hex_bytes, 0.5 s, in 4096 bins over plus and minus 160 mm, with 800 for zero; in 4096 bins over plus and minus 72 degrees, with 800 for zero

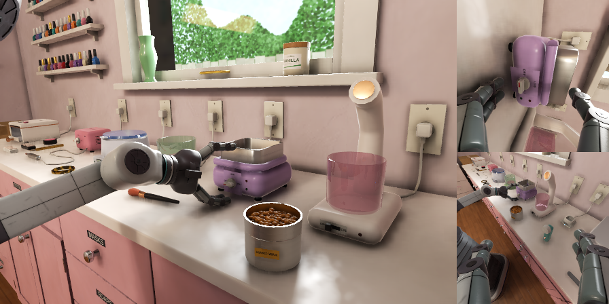R 249 -28 87, -16 56 81, 97 -4 23, 126, tips 0 -75 146, 12 74 147, -12 74 147. L -13 209 661, 72 30 62, 20 -95 22, 105, tips 0 68 145, 12 -54 149, -12 -55 148. Camera 272, -1 23 97, 100 3 0

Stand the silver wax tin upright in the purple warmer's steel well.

8018028018008008000008008008008008008008008008008018017FF8008008000008008008008007CC7DB8007B57C5
